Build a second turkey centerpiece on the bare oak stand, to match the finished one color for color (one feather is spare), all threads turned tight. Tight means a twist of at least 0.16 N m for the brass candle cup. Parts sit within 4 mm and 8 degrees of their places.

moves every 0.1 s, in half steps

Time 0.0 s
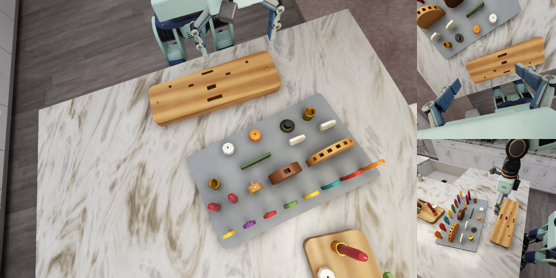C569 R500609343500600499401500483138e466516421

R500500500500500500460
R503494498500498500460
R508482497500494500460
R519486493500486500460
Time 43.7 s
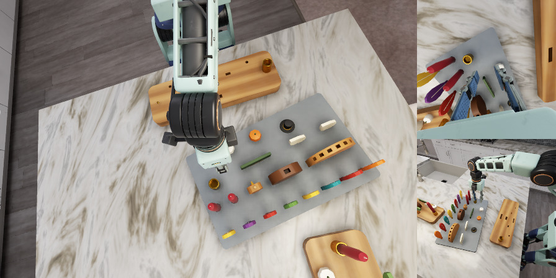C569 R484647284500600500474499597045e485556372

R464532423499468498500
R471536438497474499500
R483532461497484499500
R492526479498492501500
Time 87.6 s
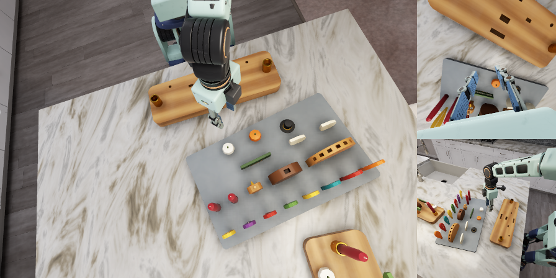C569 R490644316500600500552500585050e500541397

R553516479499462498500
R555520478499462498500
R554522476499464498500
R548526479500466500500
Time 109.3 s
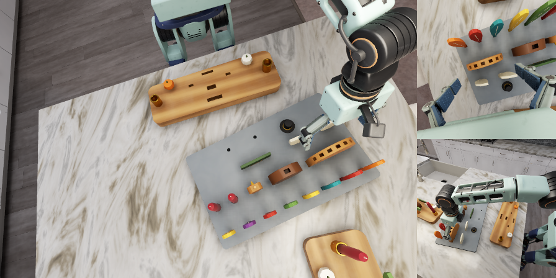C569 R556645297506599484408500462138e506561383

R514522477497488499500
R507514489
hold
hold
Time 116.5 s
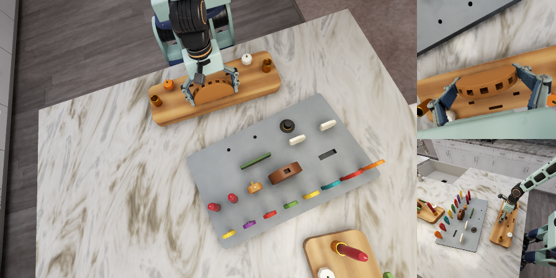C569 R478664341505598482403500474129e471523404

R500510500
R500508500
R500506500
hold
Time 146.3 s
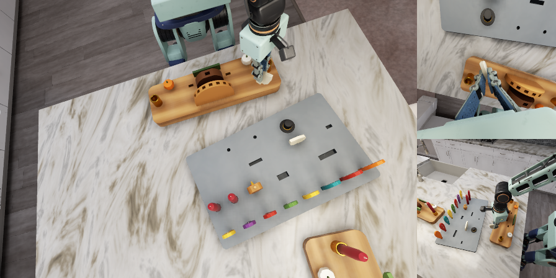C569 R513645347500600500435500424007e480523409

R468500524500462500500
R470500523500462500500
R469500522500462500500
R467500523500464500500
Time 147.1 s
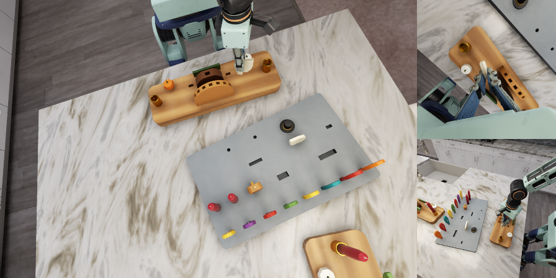C569 R499646357500600499487499401007e468518416

R467504523501462502500
R469508522501462502500
R472512520502466499500
R476514518500472500500
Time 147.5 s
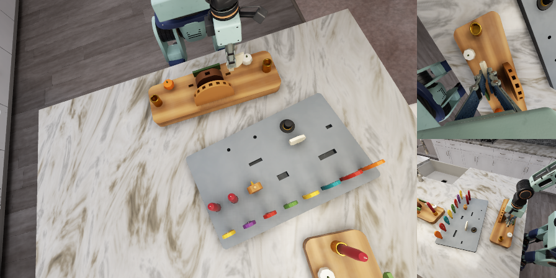C569 R493648362500600500515500401007e464516418

R482516513500480500500
R491516508500488500500
R495512503
hold
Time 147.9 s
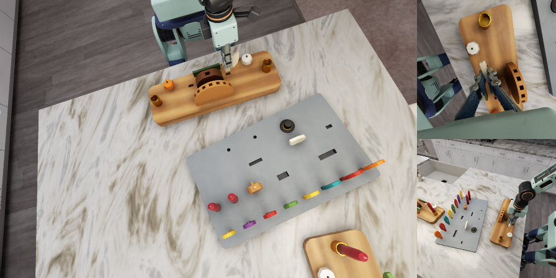C569 R490651364500600499525499403007e464516418

R500500500
hold
hold
R502504499
R502508499
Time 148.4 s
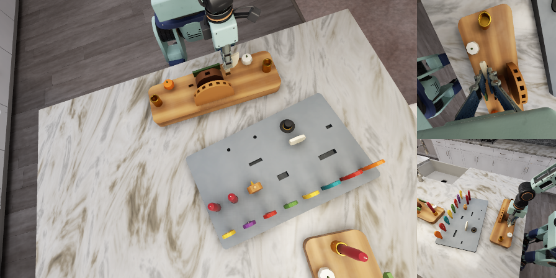C569 R490651364500600500525499403007e464516417

R502510499
R500510500
R498510501
R500512500
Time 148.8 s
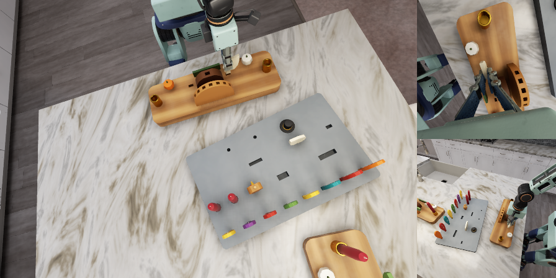C569 R490654364500600499525499403007e465517416

R500512500
R500510500
R500510500
R500510500
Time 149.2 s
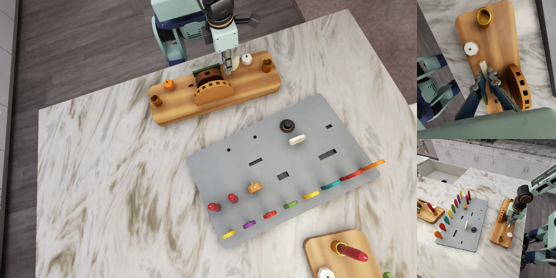C569 R490655364500600499525499403007e466518414

R500514500
R500520500
R502500499
hold
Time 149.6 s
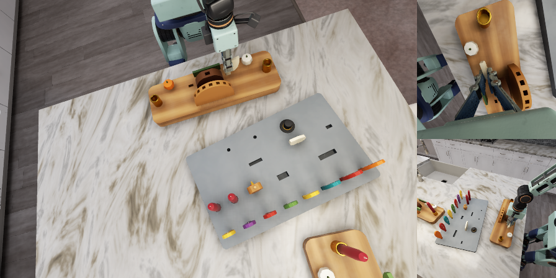C569 R490655364500600500525500403007e466518414

hold
R500502500
hold
hold
R500492500
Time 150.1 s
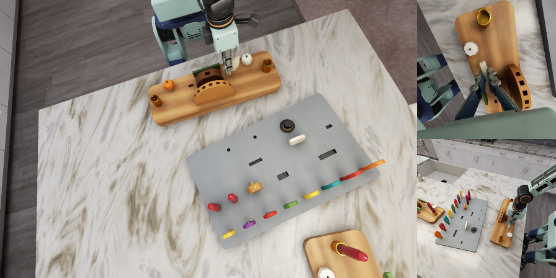C569 R490655364500600500525500403007e466518414

R498484501
R498484501
hold
hold
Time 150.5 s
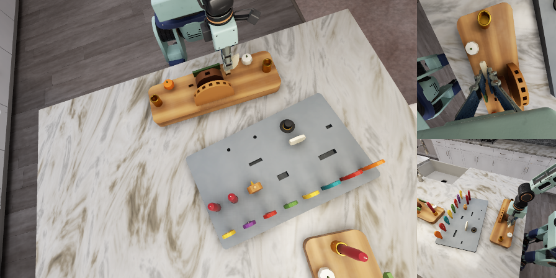C569 R490653364500600499525499403007e465517416

hold
hold
R503504501
R504506500498498501500
R502508499
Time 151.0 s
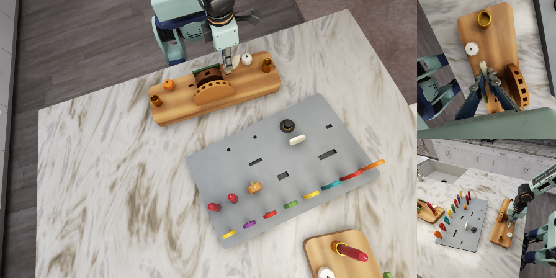C569 R491653364500600499525499403007e465517416

R500508500
R500506500
R500504500
R500504500
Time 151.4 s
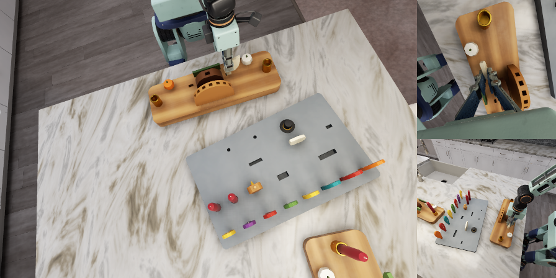C569 R491655364500600499525499403007e466517415

R500504500
R500506500
hold
R500510500
R500500500
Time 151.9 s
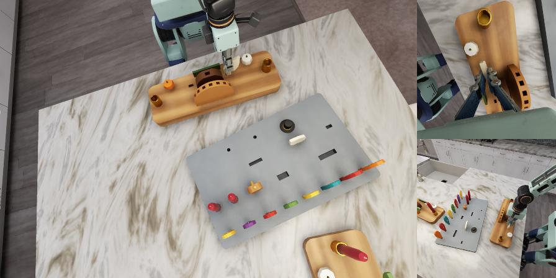C569 R490655364500600499525499403007e466518414

hold
hold
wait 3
R500490500
R500482500
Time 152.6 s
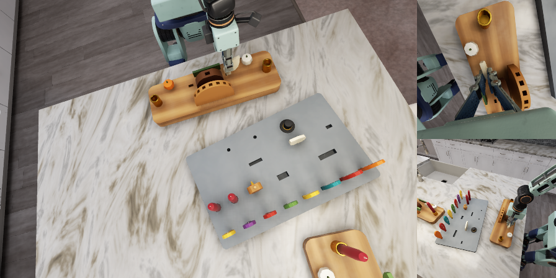C569 R490654364500600499525499403007e466517415

R500486500
hold
hold
hold
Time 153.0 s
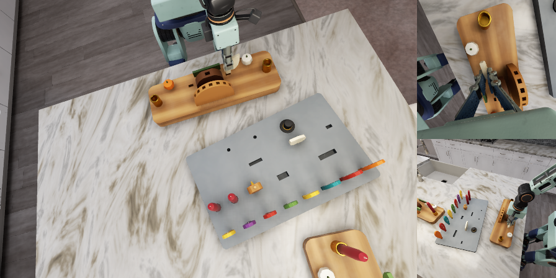C569 R490653364500600499525499403007e465517416

hold
R497502499501502497500
R494506501
R494508501
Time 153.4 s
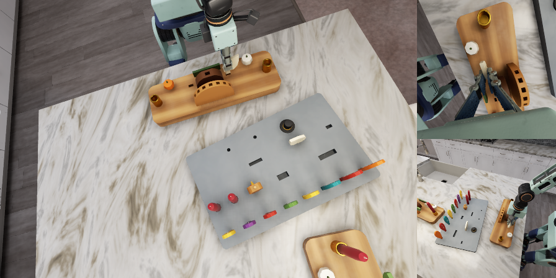C569 R490654364501600499525499403007e465517416

R497508499
R500506500
R500504500
R500504500
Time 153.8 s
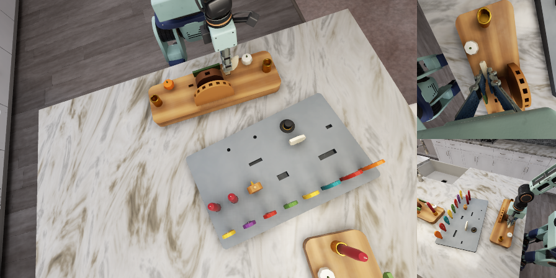C569 R490655364501600499525499403007e465517415

R500504500
R500504500
R500506500
R500508500
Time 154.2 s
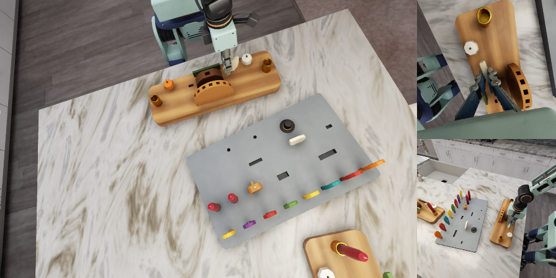C569 R490655364501600499525499403007e465517414

R499512498
R499512498
R499510498
R500510500
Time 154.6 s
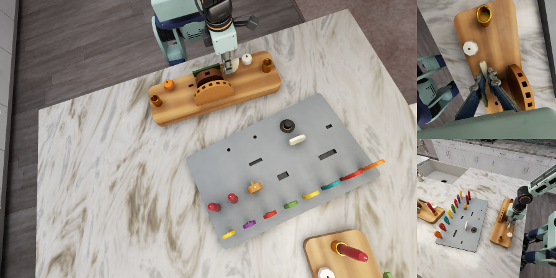C569 R490658364501600499525499403007e466518413

R499510498
R497508499
R500500500
hold
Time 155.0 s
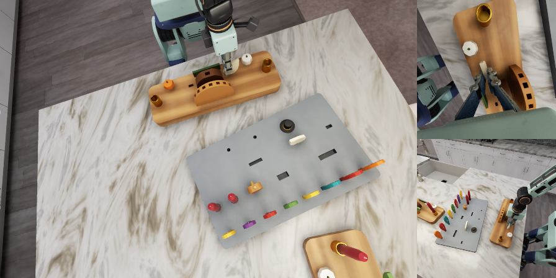C569 R490659364501600499525499403007e467518412

hold
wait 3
R499500498500500500511
hold
hold
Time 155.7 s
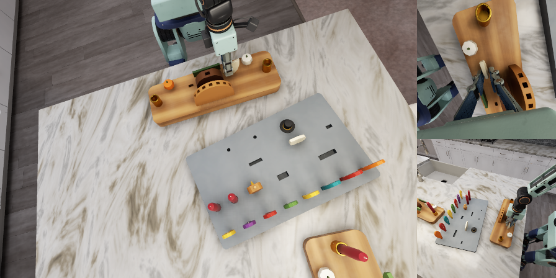C569 R490659364501600499525499403018e467518412

hold
hold
R500488500
R500470500
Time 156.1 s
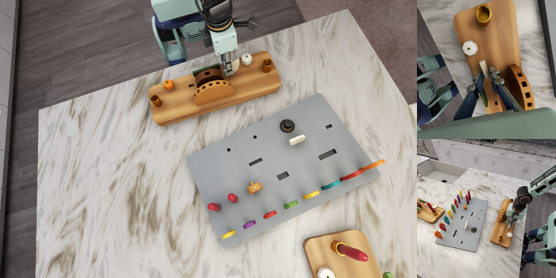C569 R490657364501600499525499403018e466518413

R502446496
R508428490
R520418478501498502500
R532418464501496502503
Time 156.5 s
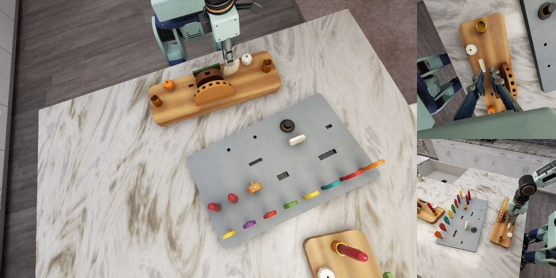C569 R492641360501600499526499403018e462515421

R546430445501494502503
R557448432500494500500
R564468425500494500500
R566482421500494500500
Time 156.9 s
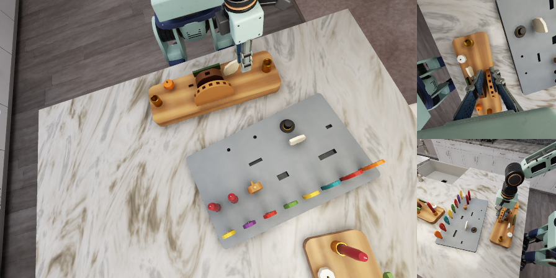C569 R504630346500600499530499404021e466517415

R565494419500494500500
R567502418500492500500
R568512420500492500500
R567520423500494500500
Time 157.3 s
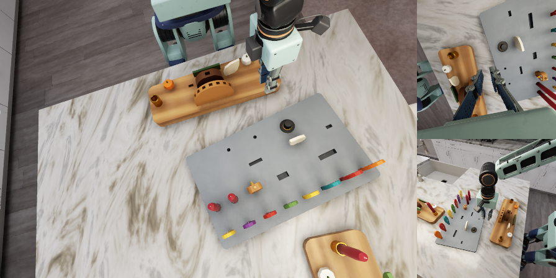C569 R519631329499600500535500406021e476526400

R565528422499494498500
R563534423499494498500
R561540427497494499500
R560546430497494499500e551582445
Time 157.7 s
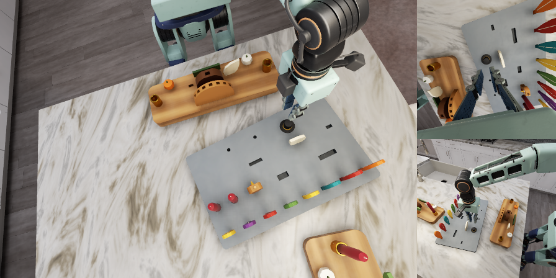C569 R532639312499600500539501408021e486542384

R551550438497494499500
R541554449
R525546468498498497500
R512534485499498498500
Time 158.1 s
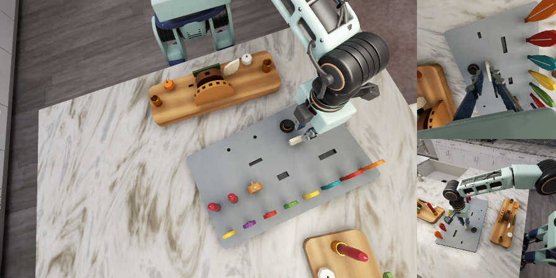C569 R540649303499600500541501409021e494558375

R504518495
hold
hold
hold
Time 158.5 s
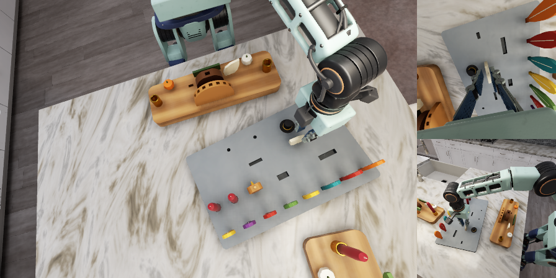C569 R540651303499600500542500409021e494560374

R500512500499500498500
R500524500
R499538498499500498500
R499546498497500499500
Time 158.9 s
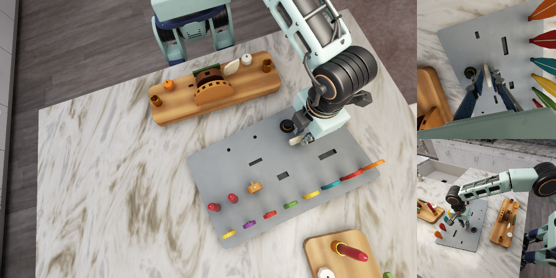C569 R540657303500600499542499409021e494561374

R500542500
R501528502
R500514500
hold
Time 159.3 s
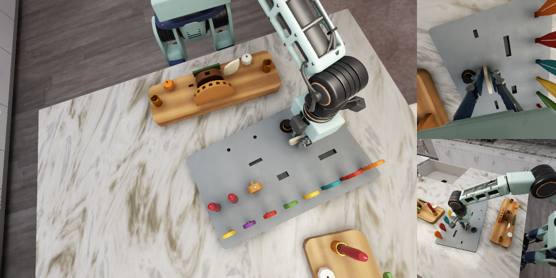C569 R540662303500600498542499409021e495563373

hold
R500500500500500500479
hold
hold
hold
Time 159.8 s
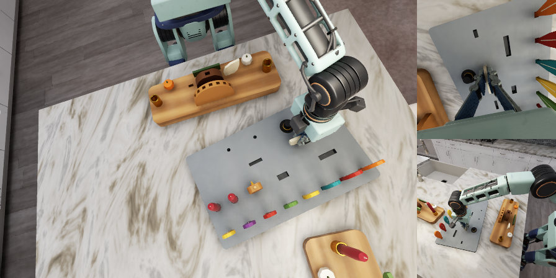C569 R540662303500600498542499409007e495563373

hold
hold
hold
hold
R500492500
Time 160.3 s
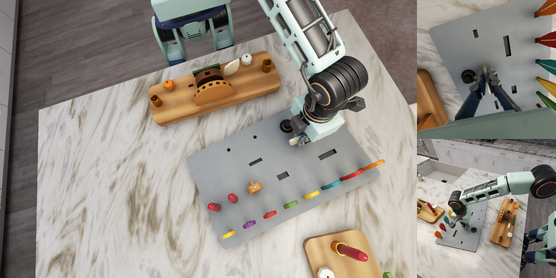C569 R540662303500600498542499409007e495563373

R500484500
R500476500
R498470501
R488456507
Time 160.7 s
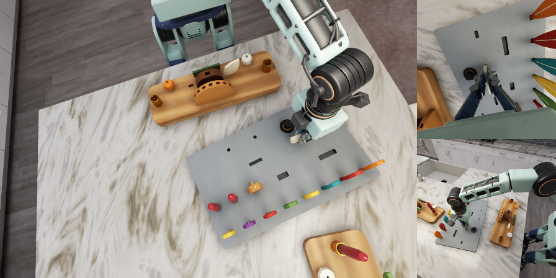C569 R540656303500600498542498409007e494561374

R473446517500502500500
R451440531502504499500
R434442541
R425446546503504501500
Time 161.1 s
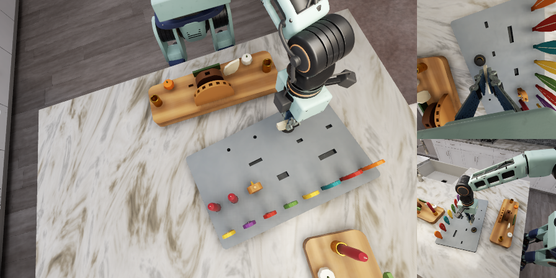C569 R528644310501600498540498408007e487546381

R421450551501506502500
R418456551
R418460551503504501500
R417464552503506501500
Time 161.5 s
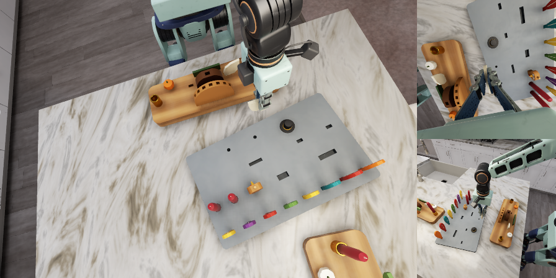C569 R511634321501600498536498407007e476530393

R415468553504506502500
R413474554504506502500
R412478552
R411484553501504502500
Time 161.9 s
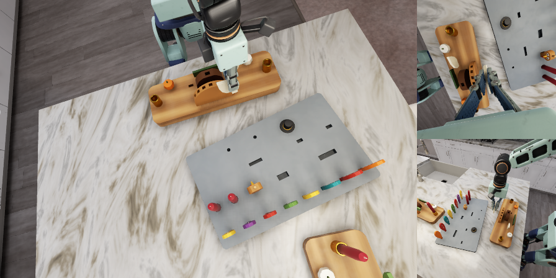C569 R492629333501600499533498406007e465521405

R413488554501506502500
R412494555501506502500
R412500555503506501500
R412512555503506501500
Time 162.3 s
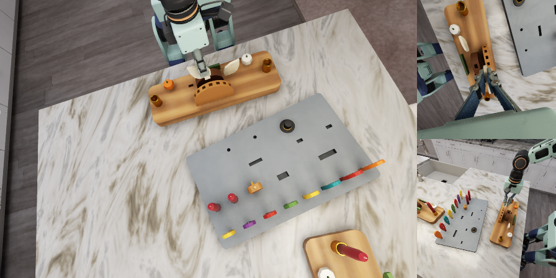C569 R473628345501600499528499404007e457515418

R417526552
R425548546501504502500
R439566538501504502500
R461574524
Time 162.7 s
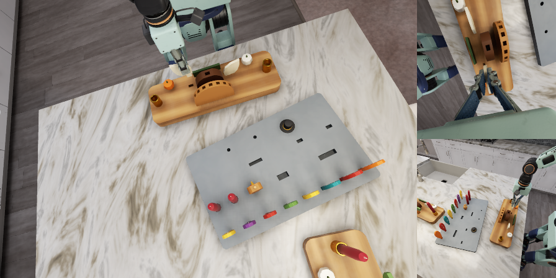C569 R458640354501600500526499403007e453514423

R478574514501502502500
R490556504
R497534502
R498516501
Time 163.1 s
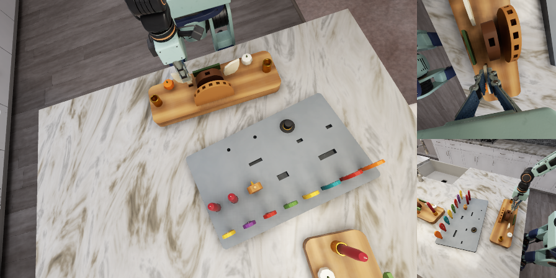C569 R456651355500600500525500403007e454516415

hold
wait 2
R500502500
R500506500
R502508499
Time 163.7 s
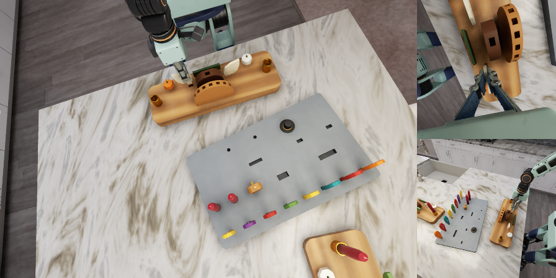C569 R456652355500600500525500403007e454516414

R502508499498500501500
R500510500
R501510502
R500510500
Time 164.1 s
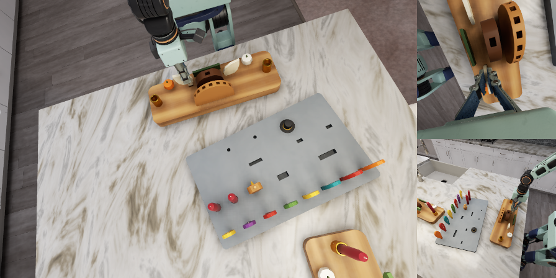C569 R456654355500600499525499403007e455517412

R500510500e509504492
R500512500
R500510500
R500512500
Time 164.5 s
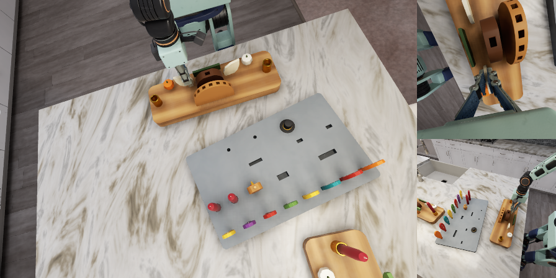C569 R456655355500600499525499403007e456517411

R502514499
R502512499
R500510500
R500508500
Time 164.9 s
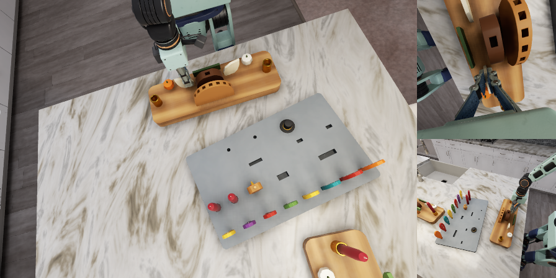C569 R456658355500600499525499403007e456518409

hold
hold
R500500500
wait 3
R500500500500500500511
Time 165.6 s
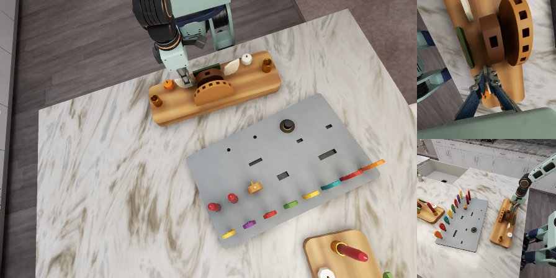C569 R456659355500600499525499403007e456518408

hold
hold
hold
R500494500
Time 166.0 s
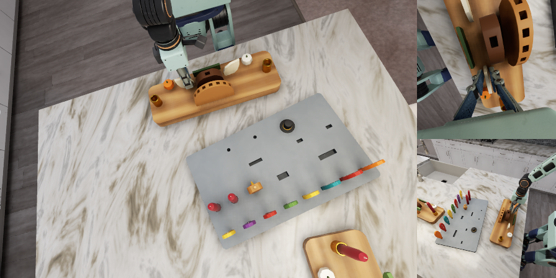C569 R456658355500600499525499403018e456518408

R500478500
R502456499
R504430495499502498500
R510412486499506498500
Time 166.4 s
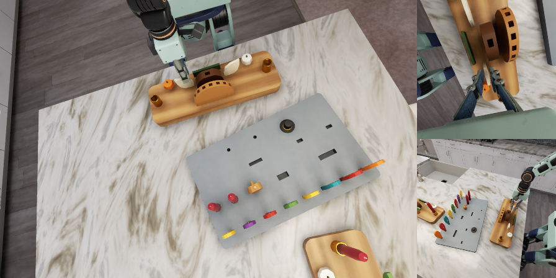C569 R457647354500600498524498403018e455516416

R519404477496512498500
R530410460493518497525
R542430443491526494500
R555452429489532490500
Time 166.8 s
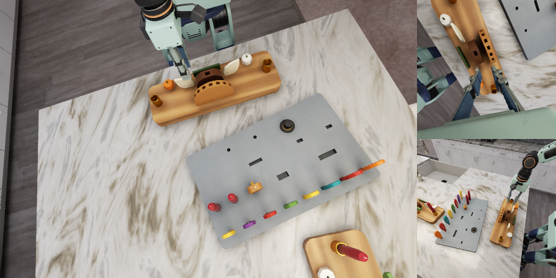C569 R464629345503600492508492401037e453514425

R559476424489534490500
R559490424488536489500
R560500423487536487500
R559504424487534487500
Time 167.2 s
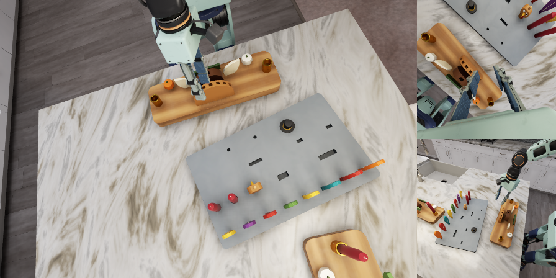C569 R477627328508598482481484403043e457516417

R559506424487534487500
R559510424489534486500
R559512424488534484500
R557512422488534481500
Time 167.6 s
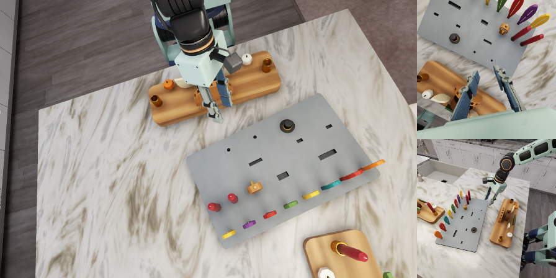C569 R489629312512595472455480413043e463520407

R557512422488534481500
R559514424488534481500
R559516424490534480500
R559516424490532480500
